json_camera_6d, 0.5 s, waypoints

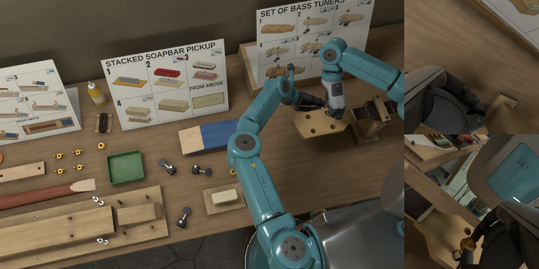R 433 -84 1200, 5 37 93, 17 91 -37, 8, tips 18 30 107, 18 62 108, 6 44 68. L 424 -109 1267, 99 9 9, 12 -37 -92, 0, tips 15 -38 124, 24 -54 125, 6 -53 126. Base. Camera 1273, 0 -36 -93
{"right": {"position": [0.433, -0.084, 1.200], "rotation": [0.985, -0.173, 0.020, 0.168, 0.913, -0.372], "gripper": 0.008, "thumb": [0.018, 0.030, 0.107], "index": [0.018, 0.062, 0.108], "middle": [0.006, 0.044, 0.068]}, "left": {"position": [0.424, -0.109, 1.267], "rotation": [0.046, -0.927, 0.373, 0.116, -0.366, -0.924], "gripper": 0.000, "thumb": [0.015, -0.038, 0.124], "index": [0.024, -0.054, 0.125], "middle": [0.006, -0.053, 0.126]}, "base": [0.000, 0.000, 0.000]}

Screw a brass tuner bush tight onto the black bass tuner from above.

{"right": {"position": [0.430, -0.080, 1.211], "rotation": [0.979, -0.200, -0.049, 0.167, 0.908, -0.385], "gripper": 0.004, "thumb": [0.018, 0.032, 0.105], "index": [0.018, 0.058, 0.105], "middle": [0.006, 0.044, 0.068]}, "left": {"position": [0.424, -0.109, 1.267], "rotation": [0.046, -0.926, 0.374, 0.115, -0.367, -0.923], "gripper": 0.000, "thumb": [0.018, -0.053, 0.119], "index": [0.022, -0.047, 0.122], "middle": [0.005, -0.044, 0.120]}, "base": [0.000, 0.000, 0.000]}
